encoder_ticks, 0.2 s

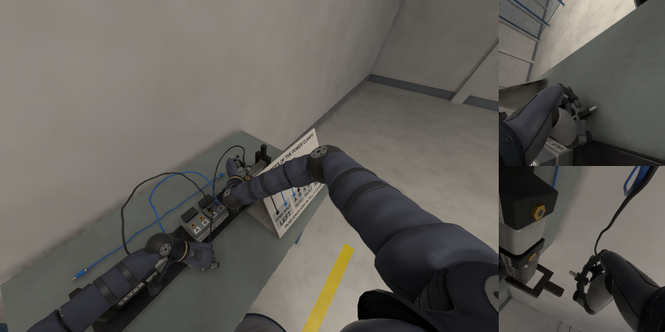R joints 74 14 -123 76 -6 -83 41, 679 -158 197, 60 -79 -12, 80 60 -3, 2, tips 19 34 106, 19 58 107, 7 45 63, -10 43 56, -22 41 51. L joints 24 34 -60 96 -115 58 102, 388 77 13, 26 -2 -97, 41 91 9, 16, tips 17 -25 106, 17 -69 107, 7 -44 74, -10 -40 66, -21 -39 59. Torso joints 883. Base. Camera 129 -22 746, 68 -19 -71, -27 -96 0
2891,2204,650,2913,1975,1107,2516,2,19,34,106,19,58,107,7,45,63,-10,43,56,-22,41,51,2319,2440,1371,3143,743,2703,3204,16,17,-25,106,17,-69,107,7,-44,74,-10,-40,66,-21,-39,59,883,0,0,2048

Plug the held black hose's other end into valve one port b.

2891,2204,650,2913,1975,1107,2516,0,21,50,97,21,43,99,7,45,63,-10,44,55,-22,41,51,2315,2435,1369,3129,742,2695,3194,17,17,-25,107,17,-69,108,7,-44,74,-10,-40,66,-21,-39,59,883,0,0,2048
